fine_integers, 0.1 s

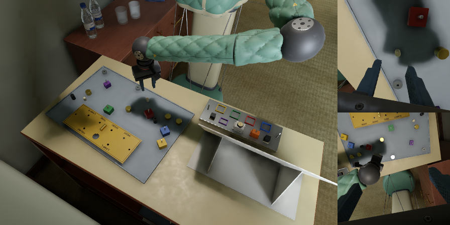R 736 -82 1364, 0 0 -100, 0 -100 0, 110. L 670 35 928, 0 0 -100, 80 -61 0, 41. Camera 1184 457 1660, -49 -30 -82, -53 85 1
73630,-8181,136428,31399,-5,-35,11000,67036,3521,92824,-28111,-13923,-6,4071

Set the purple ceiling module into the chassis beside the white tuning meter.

73619,-8176,136427,31390,-2,-28,11000,68005,-2183,92860,-27192,-15781,-24,4071
